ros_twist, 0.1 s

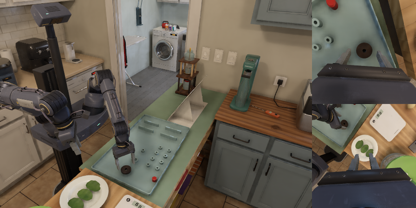R 514 -380 1217, 14 14 -98, 70 -71 0, 31. L 550 -131 918, 17 -10 -98, -50 -87 1, 79. Base. Camera 1096 -795 1817, -41 75 -51, 87 49 2

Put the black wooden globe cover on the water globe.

right_twist: {linear: {x: 0.000, y: 0.000, z: 0.000}, angular: {x: 0.00, y: 0.00, z: 0.00}}
right_gripper: {position: 0.031}
left_twist: {linear: {x: -0.003, y: -0.005, z: -0.050}, angular: {x: 0.00, y: -0.06, z: 0.00}}
left_gripper: {position: 0.079}
cmd_vel: {linear: {x: 0.000, y: 0.000}, angular: {z: 0.00}}
